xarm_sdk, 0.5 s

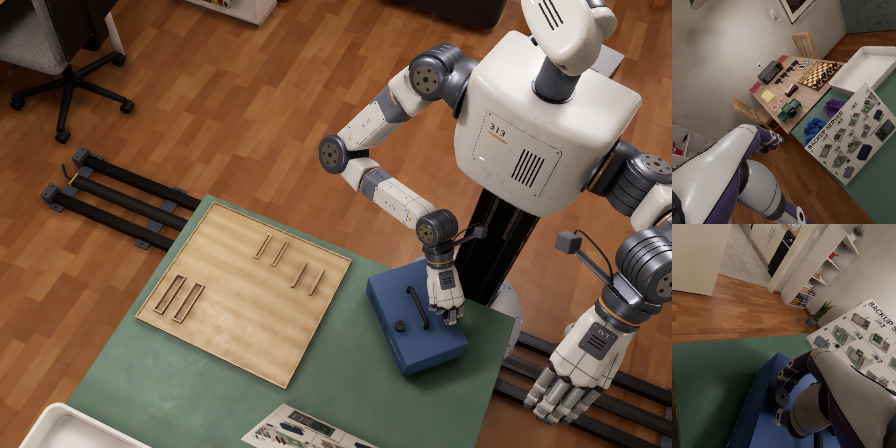R 304 36 114, 3 4 -100, 60 79 5, 20, tips 10 30 123, 25 63 125, 6 67 125, -10 43 56, -22 42 51. L 522 260 603, 0 0 -100, -100 0 0, 96, tips 15 12 123, 21 -106 124, 4 -106 125, -13 -107 122, -28 -104 102. Base. Camera 954 171 1487, -42 -30 -86, -62 79 3
right.set_servo_cartesian([304.4, 35.5, 113.9, 176.9, 0.0, 142.7])
right.set_gripper_position(181)
right.move_thumb(9.9, 29.7, 123.3)
right.move_index(24.6, 63.4, 124.9)
right.move_middle(6.5, 66.8, 125.5)
right.move_ring(-10.5, 43.4, 55.6)
right.move_little(-22.1, 41.6, 50.7)
left.set_servo_cartesian([521.6, 259.8, 602.6, -180.0, 0.0, -90.0])
left.set_gripper_position(850)
left.move_thumb(15.1, 12.0, 123.1)
left.move_index(21.1, -105.7, 124.2)
left.move_middle(4.0, -106.2, 125.3)
left.move_ring(-12.5, -106.9, 121.6)
left.move_little(-28.1, -104.4, 102.2)
base.move(0.0, 0.0, 0.0)

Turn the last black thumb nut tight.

right.set_servo_cartesian([306.4, 34.9, 113.4, 177.1, 0.3, 196.8])
right.set_gripper_position(249)
right.move_thumb(14.1, 24.8, 124.4)
right.move_index(23.6, 68.1, 124.9)
right.move_middle(6.4, 68.6, 125.6)
right.move_ring(-10.5, 41.4, 59.7)
right.move_little(-22.1, 40.6, 54.7)
left.set_servo_cartesian([522.1, 259.3, 602.5, -180.0, 0.0, -90.0])
base.move(0.0, 0.1, 0.0)
